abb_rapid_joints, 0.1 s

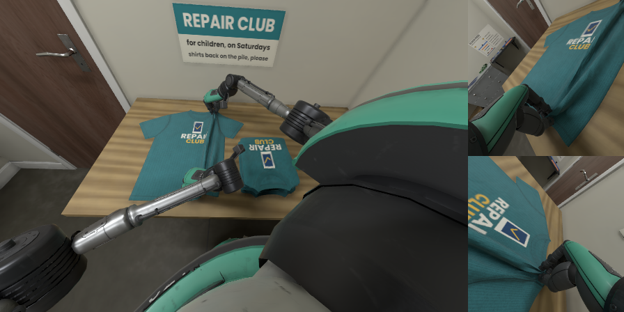R joints 52 41 -38 52 73 -49 -52, 655 -387 33, 17 -16 -97, 79 61 4, 1, tips 14 34 125, 23 49 125, 2 50 126, -12 47 122, -28 49 110. L joints 60 -5 -96 95 23 -112 120, 333 -126 33, 1 1 -100, -90 -43 -1, 1, tips 15 -34 125, 21 -50 126, 5 -50 126, -13 -48 122, -27 -49 110. Torso joints 284. Base. Head -38 49. Camera 96 -48 531, 45 -40 -80, -62 -79 5
T_ROB_R: MoveAbsJ [52.0,40.6,-37.8,52.2,73.4,-48.6,-51.9], vmax, fine, tool0;
T_ROB_R: g_MoveTo 0.6;
T_ROB_R: Set_thumb [14.3,33.8,124.9];
T_ROB_R: Set_index [22.6,48.5,125.1];
T_ROB_R: Set_middle [2.2,50.2,125.9];
T_ROB_R: Set_ring [-12.4,46.6,122.0];
T_ROB_R: Set_little [-27.6,49.0,109.6];
T_ROB_L: MoveAbsJ [59.9,-4.7,-95.5,94.9,23.1,-112.5,119.8], vmax, fine, tool0;
T_ROB_L: g_MoveTo 0.9;
T_ROB_L: Set_thumb [15.2,-34.4,124.7];
T_ROB_L: Set_index [21.5,-50.3,125.6];
T_ROB_L: Set_middle [4.7,-50.4,125.7];
T_ROB_L: Set_ring [-12.6,-47.5,121.5];
T_ROB_L: Set_little [-27.2,-49.3,109.5];
Set_torso [284.4];
Set_base [0.0,0.0,0.0];
Set_head [-38.3,49.3];

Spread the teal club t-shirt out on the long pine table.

T_ROB_R: MoveAbsJ [52.8,41.8,-37.8,55.0,72.4,-50.6,-49.3], vmax, fine, tool0;
T_ROB_R: g_MoveTo 0.3;
T_ROB_R: Set_thumb [18.2,67.6,109.9];
T_ROB_R: Set_index [18.5,31.8,117.3];
T_ROB_R: Set_middle [4.8,40.8,120.7];
T_ROB_R: Set_ring [-12.4,46.5,122.0];
T_ROB_R: Set_little [-27.5,48.9,109.6];
T_ROB_L: MoveAbsJ [61.0,-4.4,-93.6,97.1,24.0,-114.9,118.8], vmax, fine, tool0;
T_ROB_L: g_MoveTo 0.0;
T_ROB_L: Set_thumb [19.1,-66.9,110.8];
T_ROB_L: Set_index [19.1,-31.2,116.3];
T_ROB_L: Set_middle [4.3,-42.0,120.8];
T_ROB_L: Set_ring [-12.4,-47.2,121.6];
T_ROB_L: Set_little [-27.1,-49.3,109.5];
Set_base [-0.1,0.1,0.0];
